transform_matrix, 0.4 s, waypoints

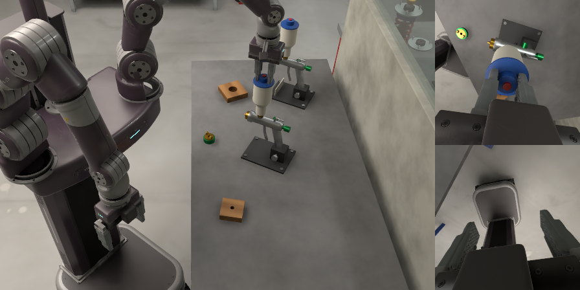R 321 -140 243, 0 0 -100, 0 -100 0, 94. L 293 485 323, 0 1 -100, 96 28 1, 29. Base. Camera 891 -508 1179, -44 56 -71, 78 62 1
right matrix: 1.000 0.000 -0.003 0.321 0.000 -1.000 -0.002 -0.140 -0.003 0.002 -1.000 0.243; gripper: 0.094
left matrix: -0.276 0.961 0.004 0.293 0.961 0.276 0.006 0.485 0.005 0.006 -1.000 0.323; gripper: 0.029
base: 0.000 0.000 0.000

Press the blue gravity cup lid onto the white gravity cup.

right matrix: 1.000 0.000 -0.001 0.321 0.000 -1.000 0.000 -0.140 -0.001 0.000 -1.000 0.244
left matrix: -0.276 0.961 0.009 0.292 0.961 0.276 -0.001 0.484 -0.004 0.009 -1.000 0.325; gripper: 0.044
